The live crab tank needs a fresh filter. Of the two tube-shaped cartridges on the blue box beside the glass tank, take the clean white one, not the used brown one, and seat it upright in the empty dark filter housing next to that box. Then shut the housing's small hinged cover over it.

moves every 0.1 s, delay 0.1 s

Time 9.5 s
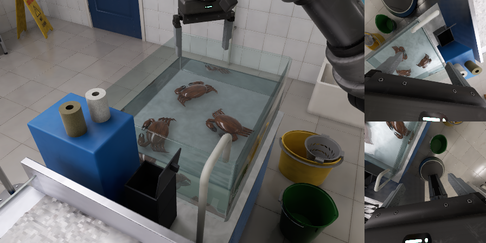C541 R622584445500600500596500529110e687494431 L516587415500600500404500471110e527508353

hold
R500502500 L501502500
R500509500e500509500 L501509500e500509500
R500517500e500518500 L500517500e500518500
R500524500e500523500 L500524500e499523500
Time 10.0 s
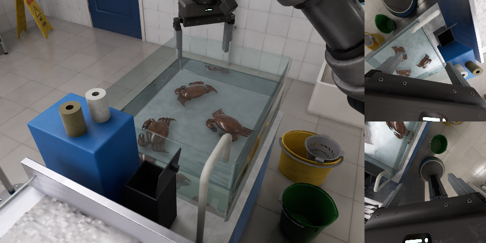C541 R622587445500600500596500529110e687496431 L516589415500600500404500471110e527510353

R500525500e499522502 L500525501e498523500
R501524500e499522502 L500524500e498522500
R500520500e500520500 L500520500e500520500
R501520500e500520500 L500520499e500520500
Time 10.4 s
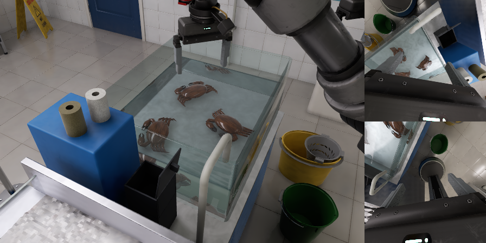C541 R622598445500600500596500529110e686505432 L516600415500600500404500471110e526520353

R501519500e500520499 L500518500e501520500
R500514500e502519497 L500514500e503518500
R500506500
hold
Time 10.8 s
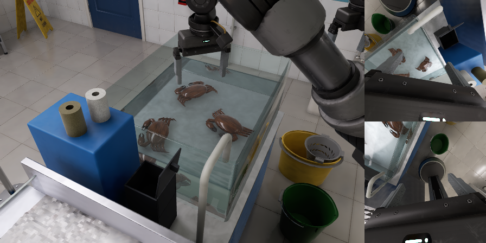C541 R622605445500600500596500529110e687514431 L516607415500600500404500471110e527528353

hold
hold
hold
L492502502500505500490
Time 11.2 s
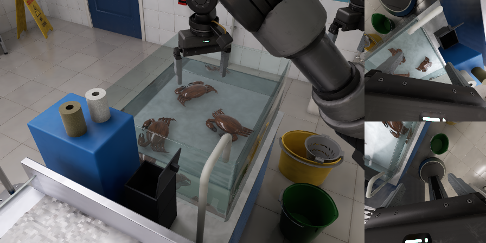C541 R622604445500600500596500529110e687514431 L516606415500600500404500471110e527528353

L483503503499512500500
L471504505498520500500
L460505506498527500500
L450506508498532501500
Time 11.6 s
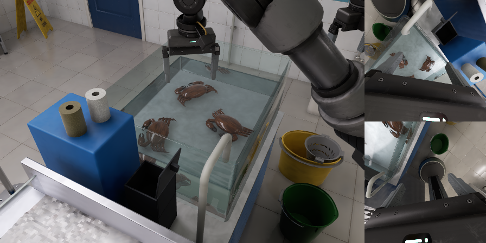C541 R622604445500600500596500529110e687514431 L507608416501600498400500493110e527528357

L444507509497536502500
L442507510497538502500e499510542
L442507510497538502500e494519542
L441507510498538503500e493523543
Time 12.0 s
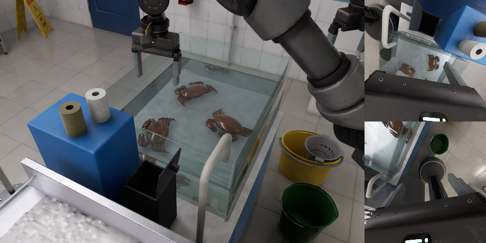C541 R622604445500600500596500529110e687514431 L484610420498600495410501544100e528530372

L441508510498538503500
L441507510499538504500
L442507510499538504500
L448506510499534504500
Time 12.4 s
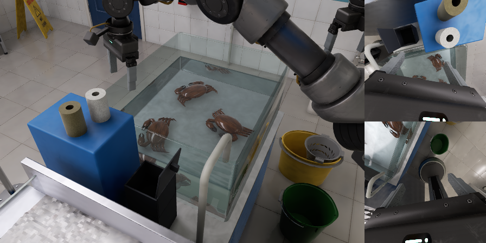C541 R622604445500600500596500529110e687514431 L459614425492600495448500585100e525541391

L455506508499529503500
L467504506500522502500
L478502503500514502500
L489501501501507502500
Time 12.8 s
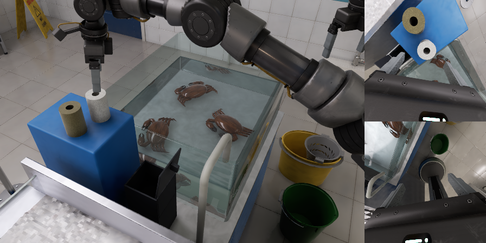C541 R621604445500600500596500529110e687514431 L442616428488599497484501599100e519558399

L497500501
hold
hold
L499507500
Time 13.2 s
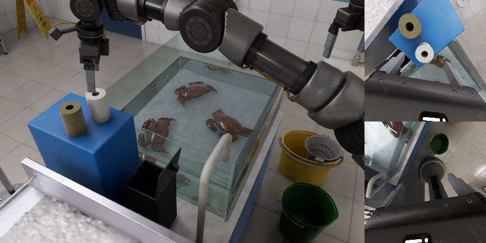C541 R622604445500600500596500529110e687514431 L440616428486599499488500599100e518561399

L499515500
L499523499
L498528499
L498529499
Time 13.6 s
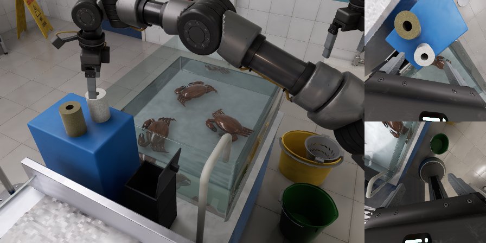C541 R622604445500600500596500529110e687514431 L440623428486599498488500599100e517562399

L498527500500501500500
L498521501
L499515500
L500507500
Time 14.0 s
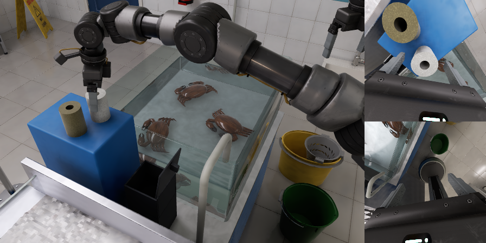C541 R622604445500600500596500529110e687514431 L439634428486599498488500599100e515567398

hold
hold
L500499500500500500460
L500500500500500500460
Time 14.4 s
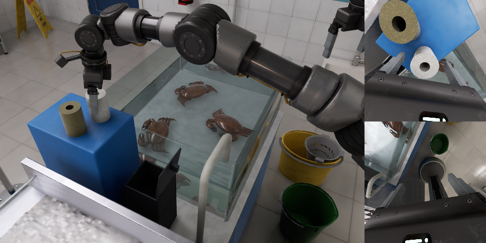C541 R622604445500600500596500529110e687514431 L439635428486599499488500599100e515567398

L500500500500500500460
L501500500500500500460
L501499500500500500460
L501499500500500500460
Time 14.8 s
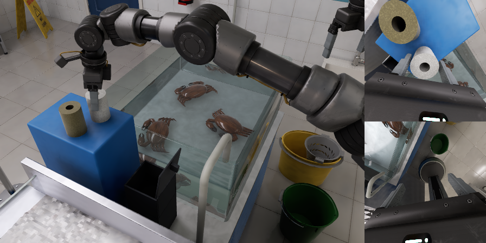C541 R622604445500600500596500529110e687514431 L439635428486599499488500599061e515568398

L500500500500500500460
L500500500500500500490
L500499500500500500490
L500499500500500500490
hold
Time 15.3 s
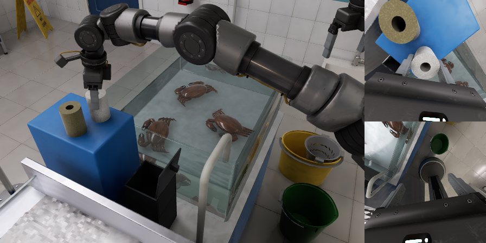C541 R622604445500600500596500529110e687514431 L439635428487599499488500599058e515568398

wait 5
L501499500
hold
hold
hold
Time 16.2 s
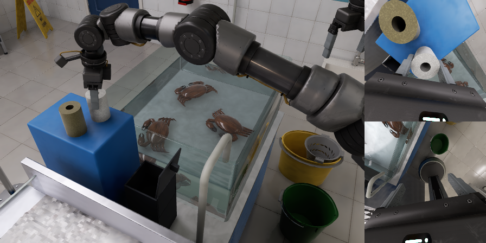C541 R622604445500600500596500529110e687514431 L439635428487599499488500599058e515568398

L502490499
L506481497500501500500
L516478490500506500500
L526481480500512500500
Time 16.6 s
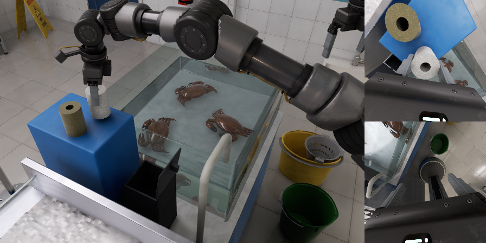C541 R621605445500600500596500529110e687514431 L440630427487599499490500600058e516564398

L534487471500516500500
L537494467500518500500
L538499467499518500500
L537501468499518499500
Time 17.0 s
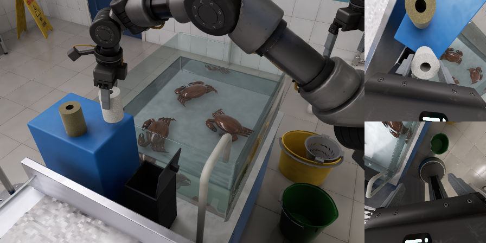C541 R622604445500600500596500529110e687514431 L454626415485599503514499599058e520543381

L537502470499518499500e509478454
L537506470500518499500e504487450
L533518472500516499500e498499455
L527531477500512499500e492509468
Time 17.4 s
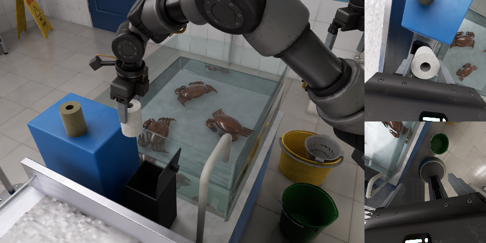C541 R622604445500600500596500529110e687514431 L470628403487599506539500592058e524533360

L516543486499507499500
L508550495
L505550499
L504545500
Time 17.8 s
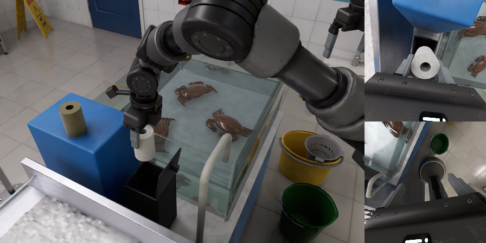C541 R622604445500600500596500529110e687514431 L476647397488599506547500588058e518539352

L504534498
L503522497
L502511499
hold
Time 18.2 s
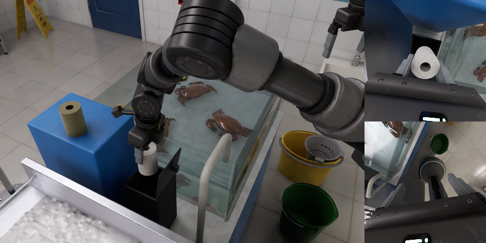C541 R622604445500600500596500529110e687514431 L477660396488599506547500588058e512548353

hold
hold
L500508500
L500518499
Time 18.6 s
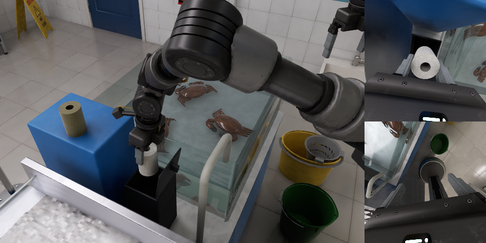C541 R622604445500600500596500529110e687514431 L477661397488599506547500588058e512549353

L500530499
L500537500
L500542500
L500542500
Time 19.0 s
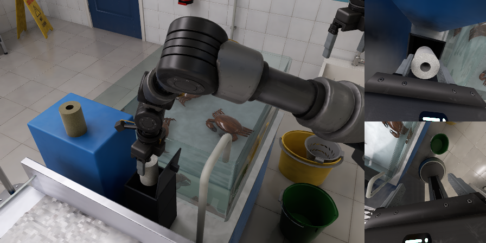C541 R622604445500600500596500529110e687514431 L477675397489599506547500588058e508557355

L501539500
L501535500501500501500e493525510
L500526500e495519508
L500517500e497513504
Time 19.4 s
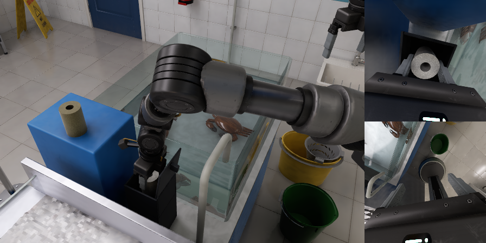C541 R622604445500600500596500529110e687514431 L477691396488599506547500588058e503570359

L501512501e498510504
L501511500e498509503
Le499505501
hold
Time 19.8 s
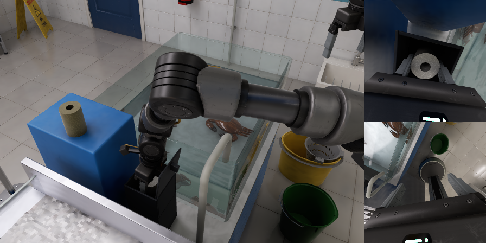C541 R622604445500600500596500529110e687514431 L477696397488599507547500588058e502575360

hold
hold
L501503499500500500512
hold
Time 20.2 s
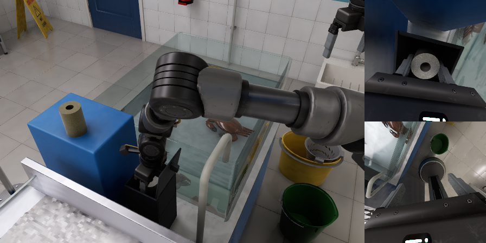C541 R622604445500600500596500529110e687514431 L477696397488599507547500588058e502575360

L500502500
hold
L500497500
L501489500
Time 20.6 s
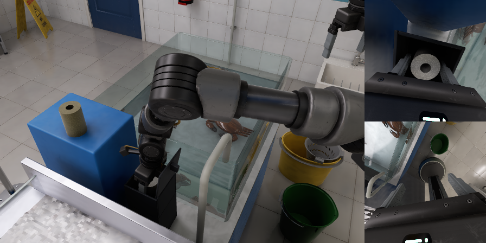C541 R622604445500600500596500529110e687514431 L477697397488599507547500588070e502576361

L501478500
L500464500
L501453500500500501470
L501447500501500502500
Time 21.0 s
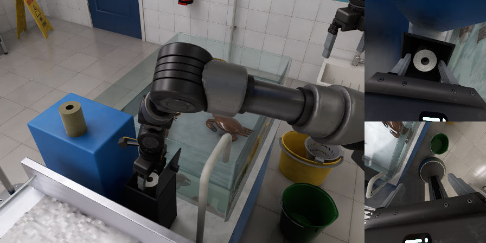C541 R622604445500600500596500529110e687514431 L477685397487599507547500588070e504569358

L503446498502500504500
L503445498502500505500
L505446497502500505500
L514452492503500506500e525460480
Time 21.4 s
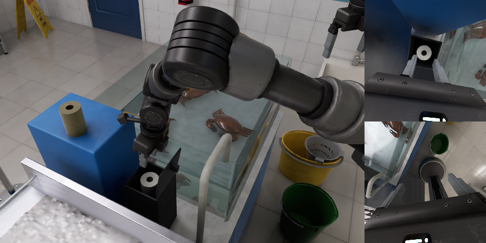C541 R622604445500600500596500529110e687514431 L478662396481598510547500588040e511552350

L525461486504500507500e527463476
L536476481504500508500e524473473
L542491478504500508500e518484474
L538504480504500507500
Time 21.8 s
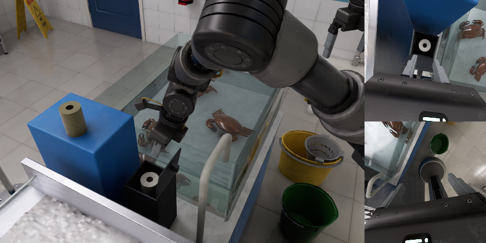C541 R622604445500600500596500529110e687514431 L490648390471594516548500588040e521537340

L529513485503500505500
L514523492
L502529499500500501500
L496528503
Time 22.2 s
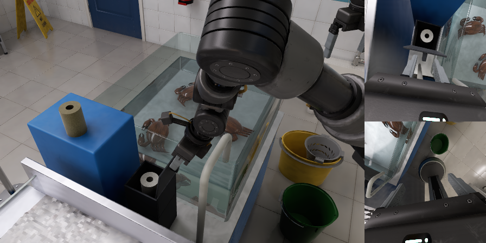C541 R622604445500600500596500529110e687514431 L500655384465591519547500588040e522538334

L495522503
L498511501
L500503500
hold
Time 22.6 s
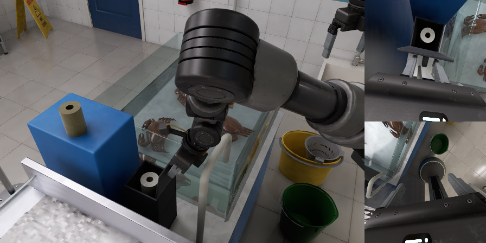C541 R622604445500600500596500529110e687514431 L499662385464591519547500588040e515547336

hold
L500500500500500500469
hold
hold
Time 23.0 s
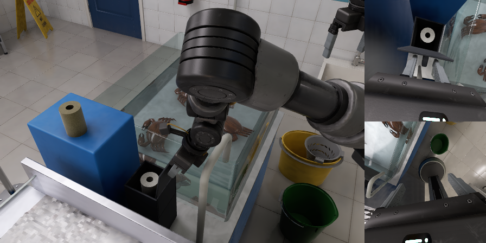C541 R622604445500600500596500529110e687514431 L499662385464591519547500588040e515547336

hold
hold
hold
L500499502
L493497505500500499500
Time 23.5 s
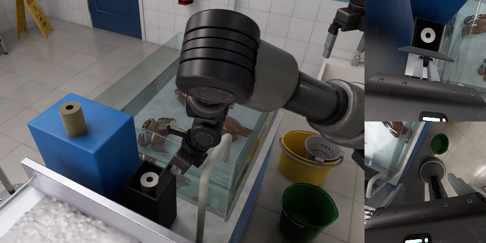C541 R622604445500600500596500529110e687514431 L498662385464591519547500588011e515547336

L484495510
L474497515500500499500
L468500519499500499500
L465506520499500499500e490513513
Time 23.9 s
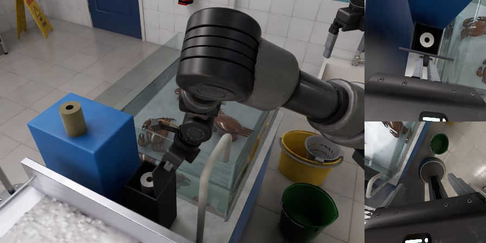C541 R622604445500600500596500529110e687514431 L493661388466592518548500588012e515548337

L466512520500500499500e488518513
L469519518500500499500e486525512
L472524516500500499500e484531513
L477529514499500499500e484534513
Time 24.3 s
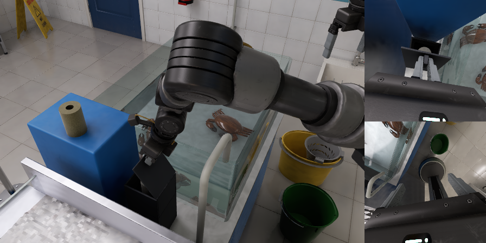C541 R622604445500600500596500529110e687514431 L478665396469593517548500588012e510555342

L481532512499500499500e486534512
L487530509500500499500
L492525506
L496520503500500500500
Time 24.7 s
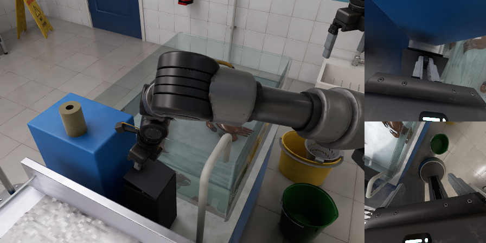C541 R622604445500600500596500529110e687514431 L470677400471595516548500588012e504568348

L498515502
L500509501
L501504501
hold
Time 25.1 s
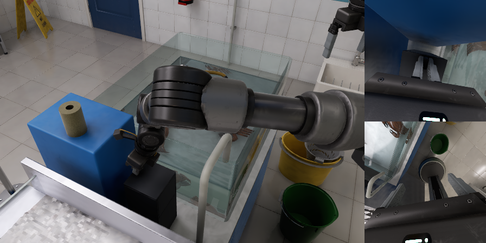C541 R622604445500600500596500529110e687514431 L468684401472595515548500588011e503574349

hold
L502500500500500500518
hold
hold
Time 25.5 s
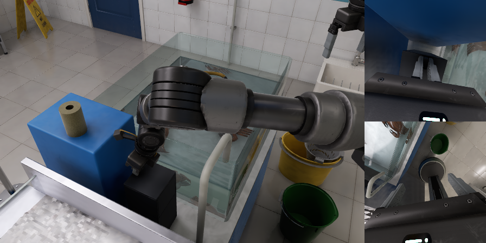C541 R622604445500600500596500529110e687514431 L468684401472595515548500588011e503574349

hold
L500498500500500500540
L502492499500500500540
L505482497500500500540
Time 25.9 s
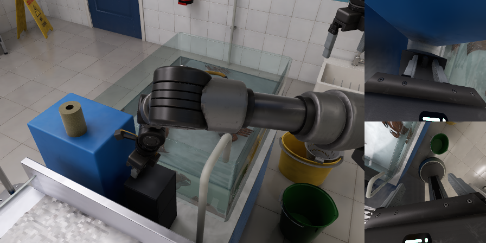C541 R622604445500600500596500529110e687514431 L468684401472595515548500588044e503574349

L510469495500500500540
L513459494500500500540
L514455493e516459491
L514452492e519457491
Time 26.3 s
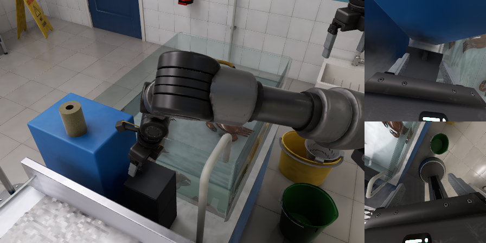C541 R622604445500600500596500529110e687514431 L472672400472595516548500588085e506564346

L514455492e520461490
L512459493
L509468495500500500500
L507479496
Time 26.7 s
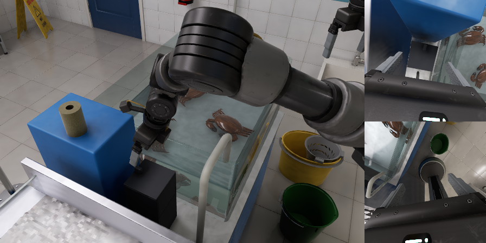C541 R622604445500600500596500529110e687514431 L477653396471595516548500588110e514547341

L504490498
hold
hold
hold
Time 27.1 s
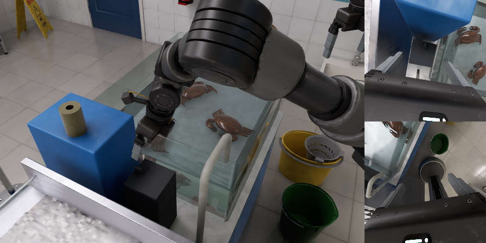C541 R622604445500600500596500529110e687514431 L479647395471595516547500588110e517543339

hold
hold
L500499500
hold
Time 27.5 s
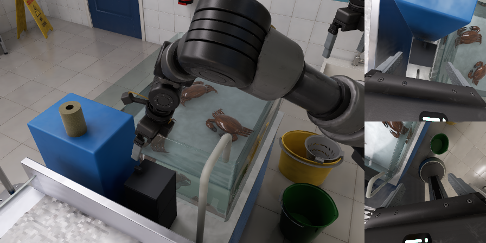C541 R622604445500600500596500529110e687514431 L479647395472595516548500588110e517543339

hold
hold
hold
hold
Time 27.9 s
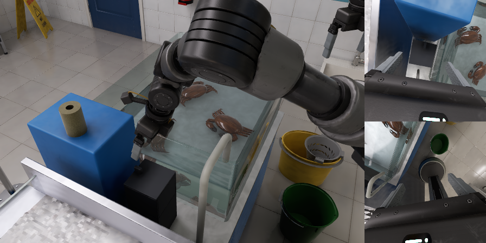C541 R622604445500600500596500529110e687514431 L479647396472595516548500588110e517543339

hold
hold
hold
hold
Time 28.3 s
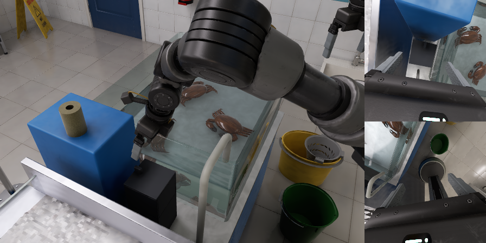C541 R622604445500600500596500529110e687514431 L479647395472595516548500588110e517543339

done
